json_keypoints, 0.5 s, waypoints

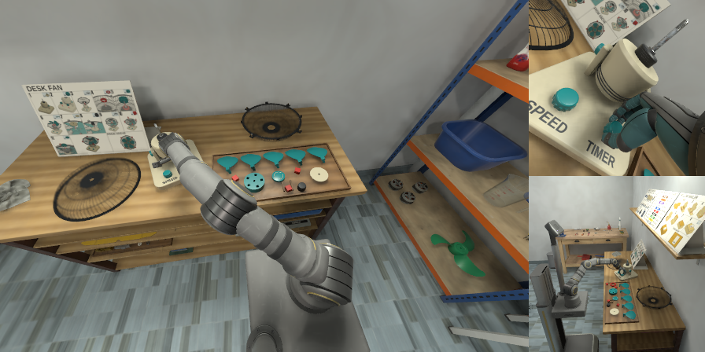R 543 400 53, 0 0 -100, 97 25 0, 21, tips 13 22 104, 18 53 105, 3 58 105. Base. Head -9 53. Camera 13 149 607, 60 -9 -79, -15 -99 0
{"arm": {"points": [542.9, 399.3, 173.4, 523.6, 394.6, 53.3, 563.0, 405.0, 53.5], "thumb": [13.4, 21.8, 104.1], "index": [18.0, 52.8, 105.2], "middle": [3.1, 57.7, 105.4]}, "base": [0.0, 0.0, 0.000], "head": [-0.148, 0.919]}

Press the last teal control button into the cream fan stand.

{"arm": {"points": [543.7, 399.5, 167.7, 530.5, 396.2, 47.8, 556.2, 402.7, 47.7], "thumb": [14.3, 37.4, 99.4], "index": [16.9, 44.2, 101.8], "middle": [3.6, 49.9, 102.7]}, "base": [-0.1, -0.3, 0.000]}
